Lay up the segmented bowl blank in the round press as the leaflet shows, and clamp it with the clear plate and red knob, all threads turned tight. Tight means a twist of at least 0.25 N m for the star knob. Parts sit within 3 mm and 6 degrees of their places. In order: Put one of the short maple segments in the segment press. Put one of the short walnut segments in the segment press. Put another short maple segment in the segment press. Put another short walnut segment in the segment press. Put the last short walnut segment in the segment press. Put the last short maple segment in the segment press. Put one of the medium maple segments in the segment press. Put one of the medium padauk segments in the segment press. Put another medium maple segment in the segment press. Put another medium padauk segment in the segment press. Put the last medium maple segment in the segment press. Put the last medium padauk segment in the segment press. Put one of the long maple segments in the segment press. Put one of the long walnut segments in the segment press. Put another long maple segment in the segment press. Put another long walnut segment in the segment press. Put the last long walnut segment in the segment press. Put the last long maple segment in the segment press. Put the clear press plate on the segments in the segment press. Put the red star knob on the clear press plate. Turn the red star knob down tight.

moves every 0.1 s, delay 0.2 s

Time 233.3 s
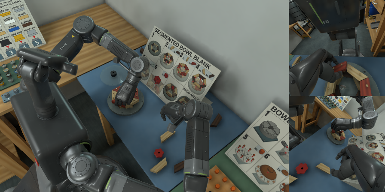C552 R525702369500600500438500578021t515522624i515573625m506544574r490540566l479539559e529671279 L470716407476596514541497591011t515472624i516437625m507455563r490457556l478458551e433653463

L499502502
L499502502
L499502502
hold
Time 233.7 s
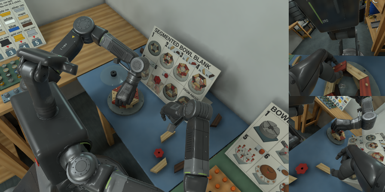C552 R525702369500600500438500578021t515522624i515573625m506544574r490540566l479539559e529671279 L470717408476596514541497591011t517472624i515436625m507455563r490457556l478458551e432654464

L499501501
L499501500
L499502500
L499502500
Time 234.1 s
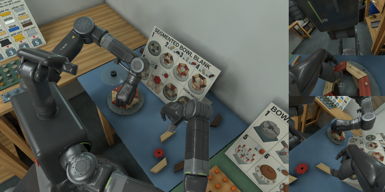C552 R525702369500600500438500578021t515522624i515573625m506544574r490540566l479539559e529671279 L470718408476596514540497591011t517472624i515436625m507455563r490457556l478458551e432655464

L499503500t500485496
L498503501
L498503501
L498503501
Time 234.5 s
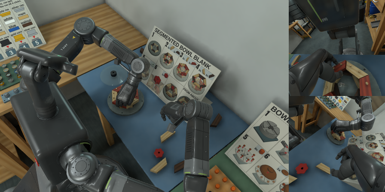C552 R525702369500600500438500578021t515522624i515573625m506544574r490540566l479539559e529671279 L470719408477596514540497591011t516472624i515436625m507455563r490457556l478458551e433655464

L498504501
hold
hold
L499499500
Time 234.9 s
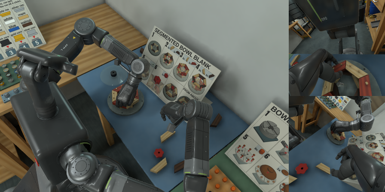C552 R525702369500600500438500578021t515522624i515573625m506544574r490540566l479539559e529671279 L470720408476596513540497591011t516472624i515436625m507455563r490457556l478458551e433656464

hold
hold
hold
hold
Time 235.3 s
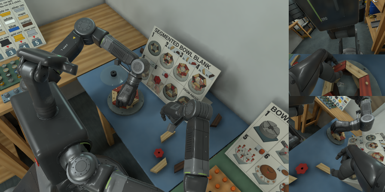C552 R525702369500600500438500578021t515522624i515573625m506544574r490540566l479539559e529671279 L470720408476596513540497591011t516472624i515436625m507455563r490457556l478458551e433656464

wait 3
Lt500486496
Lt500493498i501506498
Lt500501500i500499500
hold
Lt500501500i500499500
Lt500502500i500498500
Lt500503500i500497500
Lt500503500i500497500
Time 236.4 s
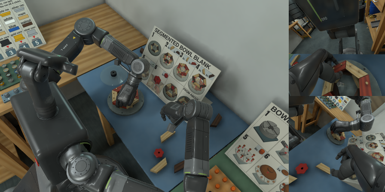C552 R525702369500600500438500578021t515522624i515573625m506544574r490540566l479539559e529671279 L470720408476596514540497591014t516474624i515435625m507455563r490457556l478458551e433656464

Li500497500m500501504r500502502l500501501
Lt499501500i500497500m500501506r500502506l501502505
Lm500500506r500500505l500501504
Lm499500506r500500503l500501503
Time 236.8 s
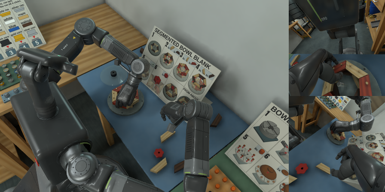C552 R525702369500600500438500578021t515522624i515573625m506544574r490540566l479539559e529671279 L470720408476596514541497591018t516477624i515431625m507456564r490458556l478459551e433656464

Lm499500505r500500502l500500502
Lm500500502r500500502
Lm500500502r500500502l501500502
Lt500501500i500499500m500500502r500500502
